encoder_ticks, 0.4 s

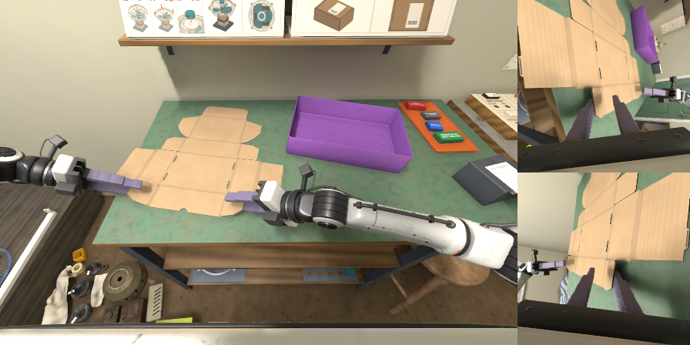R joints 44 38 -79 115 35 -32 99, 424 61 34, 37 76 -54, -9 -55 -83, 40. L joints 53 66 -74 61 146 -76 -28, 469 350 34, 12 -83 -54, -9 -55 83, 40. Torso joints 353. Base. Head 0 52. Camera 144 -1 515, 62 0 -78, 0 -100 0
2550,2482,1153,3355,2445,1681,3177,40,2647,2796,1206,2742,3706,1182,1726,40,353,0,0,2048,2047,2636

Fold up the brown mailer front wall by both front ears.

2549,2479,1151,3351,2443,1682,3174,0,2645,2790,1204,2735,3705,1181,1727,0,352,0,0,2048,2047,2636
